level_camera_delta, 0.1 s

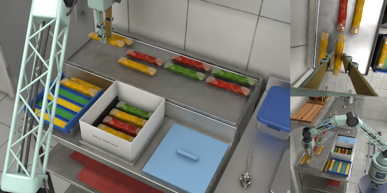R -179 1051 1503, 0 100 -1, -48 -1 -88, 34. Base. Camera 1209, 0 69 72, 100 0 0

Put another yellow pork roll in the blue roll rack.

R485494470500500500499 B500500500
